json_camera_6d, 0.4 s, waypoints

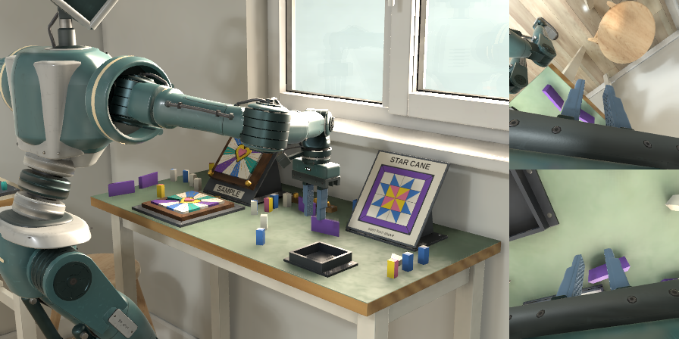R 138 98 1660, 0 97 25, -63 -19 75, 30. L -488 -104 2137, 2 97 24, 18 -24 95, 28. Base. Camera 572, -2 -97 -25
{"right": {"position": [0.138, 0.098, 1.660], "rotation": [-0.775, 0.156, -0.612, -0.632, -0.192, 0.751], "gripper": 0.030}, "left": {"position": [-0.488, -0.104, 2.137], "rotation": [-0.984, -0.023, 0.178, 0.179, -0.239, 0.955], "gripper": 0.028}, "base": [0.000, 0.000, 0.000]}

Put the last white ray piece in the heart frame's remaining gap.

{"right": {"position": [0.244, 0.123, 1.561], "rotation": [-0.572, 0.202, -0.795, -0.820, -0.128, 0.558], "gripper": 0.030}, "left": {"position": [-0.488, -0.104, 2.137], "rotation": [-0.984, -0.024, 0.178, 0.179, -0.239, 0.954], "gripper": 0.028}, "base": [0.000, 0.000, 0.000]}
